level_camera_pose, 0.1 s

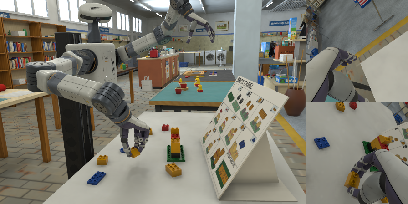R -76 328 757, 0 100 -1, 62 1 78, 25, tips 15 26 124, 24 66 125, 6 67 125, -10 40 60, -21 39 54. L 234 -25 1258, 0 100 0, -97 0 25, 96, tips 15 12 123, 21 -106 124, 4 -106 125, -13 -107 122, -28 -104 102. Base. Camera 383, -1 22 98, 100 4 0
R481582439500600499562501578025t500500500i500500500m500500500r500500500l500500500 L559494564500600500403500525096t500500500i500500500m500500500r500500500l500500500 B500500500

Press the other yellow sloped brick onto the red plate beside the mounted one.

R487578443500600500574500567011t504534486i497480493m499483493r500500499l500501498
